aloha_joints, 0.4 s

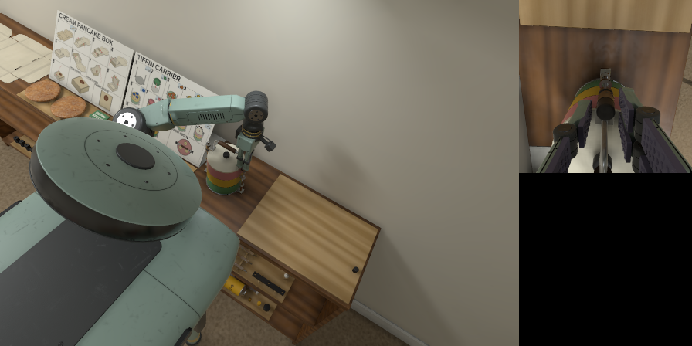R joints -66 107 63 118 62 105 28, 593 20 190, 0 0 -100, -100 -5 0, 27. Torso joints 552. Base. Camera -34 -275 1037, 57 21 -79, 52 -84 15
[-1.160, 1.866, 1.099, 2.058, 1.076, 1.826, 0.487, 0.22, 0.552, 0.000, 0.000, 0.000]

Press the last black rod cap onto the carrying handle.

[-1.038, 1.969, 1.063, 1.991, 0.984, 1.829, 0.386, 0.28, 0.552, 0.000, 0.000, 0.000]
